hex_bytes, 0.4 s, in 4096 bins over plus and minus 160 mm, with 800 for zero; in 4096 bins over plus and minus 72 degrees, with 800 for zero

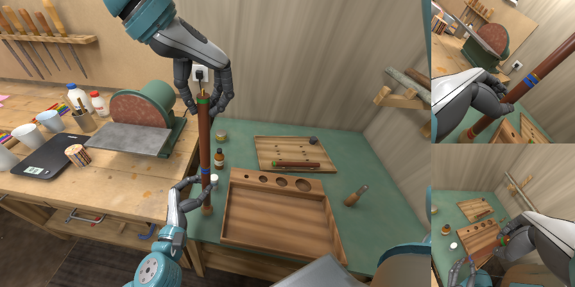R -22 168 271, -2 100 1, 97 2 22, 17, tips 15 29 125, 22 61 126, 4 61 126. L -34 416 269, 74 8 67, 67 0 -74, 19, tips 16 -27 124, 23 -61 126, 4 -62 125. Base. Head -22 44. Camera 599, 0 69 72, 100 0 0

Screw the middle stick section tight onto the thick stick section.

80A7F57FB8027FA677C088037C98058028358047FE82E803800800800800800800F4B8008008008098117E7800800800800800800800800
